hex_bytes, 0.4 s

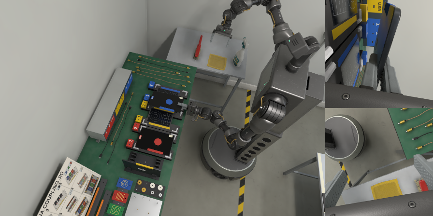R 474 1112 1232, -14 94 -31, -91 0 41, 110. L 193 1375 850, -94 2 34, 4 -99 16, 7. Base. Camera 1475, 4 86 51, 100 -5 0

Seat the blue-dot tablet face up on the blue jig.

8008008008008008000003F46E48527DF7F5653FF3800800800
